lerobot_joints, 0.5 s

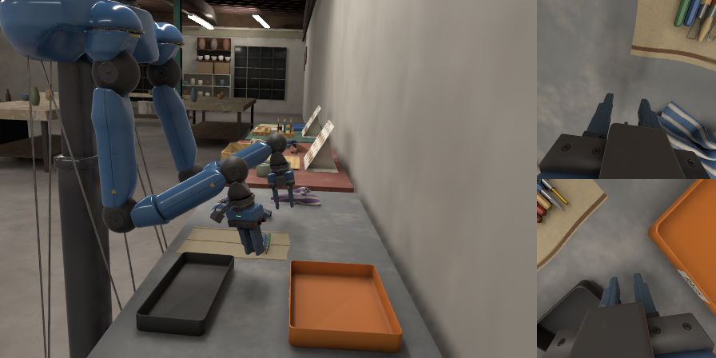R joints -2 -6 126 2 -105 -54, 432 -193 882, 26 5 -96, 81 -55 19, 25. L joints 6 9 110 1 -109 -96, 504 259 882, 17 0 -99, -99 0 -17, 42. Torso joints 668. Base. Camera 517 -1359 1342, -4 97 -22, 100 5 4
{"right_j1.pos": -2.4, "right_j2.pos": -5.6, "right_j3.pos": 126.1, "right_j4.pos": 2.2, "right_j5.pos": -105.3, "right_j6.pos": -53.9, "right_grip.pos": 26, "left_j1.pos": 6.4, "left_j2.pos": 8.9, "left_j3.pos": 110.2, "left_j4.pos": 1.1, "left_j5.pos": -109.3, "left_j6.pos": -95.9, "left_grip.pos": 44, "t1.pos": 668.4, "forward.pos": 0.0, "left.pos": 0.0, "turn_left.pos": 0.0}

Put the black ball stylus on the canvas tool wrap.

{"right_j1.pos": 16.7, "right_j2.pos": 0.2, "right_j3.pos": 120.2, "right_j4.pos": 4.8, "right_j5.pos": -107.9, "right_j6.pos": -55.4, "right_grip.pos": 26, "left_j1.pos": 6.4, "left_j2.pos": 8.9, "left_j3.pos": 110.2, "left_j4.pos": 1.1, "left_j5.pos": -109.3, "left_j6.pos": -95.9, "left_grip.pos": 44, "t1.pos": 668.4, "forward.pos": 0.0, "left.pos": 0.1, "turn_left.pos": 0.0}
